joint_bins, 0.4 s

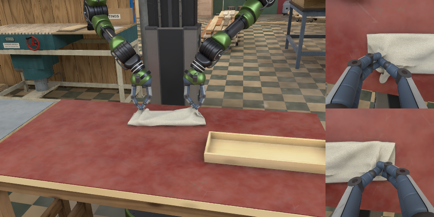R joints -46 -39 112 34 -44 96, 208 -66 58, 32 3 -95, 25 -97 5, 0, tips 0 -3 146, 12 1 147, -12 6 147. L joints -38 -52 115 33 -30 105, 166 158 59, 28 8 -96, 14 -99 -4, 0, tips 0 3 146, 12 -5 147, -12 -4 147. Torso joints 805. Base. Camera 1288 367 559, -87 -27 -41, -28 96 -5

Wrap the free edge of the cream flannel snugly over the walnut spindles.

129 129 128 128 127 128 0 128 128 128 128 128 128 128 128 128 127 128 128 127 128 129 0 128 128 128 128 128 128 128 128 128 128 128 128 128
